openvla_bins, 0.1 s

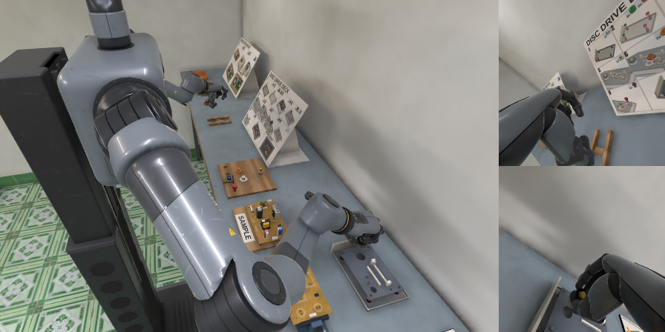R 305 197 772, 26 72 64, 94 -34 0, 19, tips 17 29 123, 25 64 124, 6 65 125, -14 43 56. L -147 -306 1359, 11 56 82, -53 73 -43, 20, tips 17 -21 108, 26 -71 109, 6 -44 74, -13 -40 66. Base. Camera 714, 0 -80 -60

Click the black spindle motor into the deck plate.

129 132 129 126 127 130 11 128 128 128 128 128 128 128 128 128 128 128 128 128 128 128 128 128 128 54 128 128 128 128 128 128 128 128 128 128 128 128 128 128 128
